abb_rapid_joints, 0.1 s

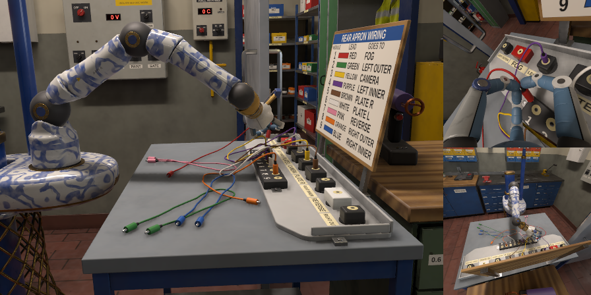R joints 10 50 2 76 73 56 39, 723 104 956, 42 76 -50, 15 -60 -78, 4, tips 0 -3 132, 13 8 133, -11 6 132. Torso joints 493. Base. Camera 520 -1242 1203, 3 97 -22, 100 -4 -3
MoveAbsJ [10.2,49.7,2.4,76.4,72.8,56.3,39.3], vmax, fine, tool0;
g_MoveTo 4.4;
Set_thumb [0.0,-3.0,132.4];
Set_index [13.0,7.6,132.7];
Set_middle [-11.1,5.7,131.6];
Set_torso [493.5];
Set_base [0.0,0.0,0.0];

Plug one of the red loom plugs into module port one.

MoveAbsJ [10.5,49.8,2.5,77.1,73.1,56.1,38.5], vmax, fine, tool0;
g_MoveTo 0.0;
Set_thumb [0.0,-1.3,130.3];
Set_index [9.8,5.5,131.4];
Set_middle [-9.6,5.4,130.5];
